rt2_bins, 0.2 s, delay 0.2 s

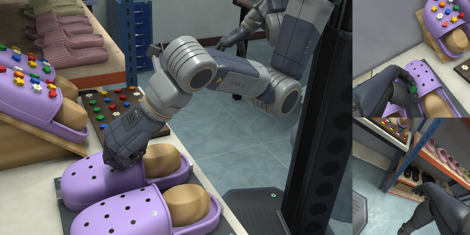R 139 -287 12, 0 0 -100, 100 0 0, 96, tips 15 -12 123, 21 106 124, 4 106 125, -13 107 122, -28 104 102. L 489 368 99, -4 -27 -96, -96 -25 11, 14, tips 16 -31 125, 24 -59 126, 6 -60 126, -10 -43 56, -22 -42 51. Base. Camera 456 934 523, -8 -86 -51, -100 9 1

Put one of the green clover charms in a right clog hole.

0 128 128 128 128 128 128 0 128 128 128 128 128 128 128 128 128 128 128 128 128 128 128 128 128 128 128 128 128 192 128 130 128 128 126 128 128 126 128 128 128 128 128 128 128 128 128 128
